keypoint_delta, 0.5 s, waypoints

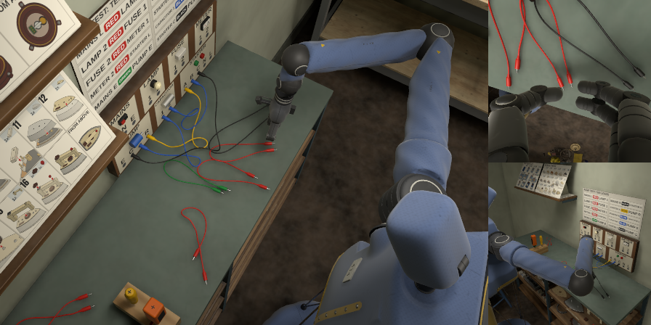R 202 1391 902, -8 100 -3, 25 5 97, 22, tips 0 -23 158, 15 22 160, -15 21 160. Base. Camera 1489, 6 87 48, 100 -7 0

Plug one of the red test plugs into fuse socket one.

R511513477530503499500500510t500500500i500500500m500500500
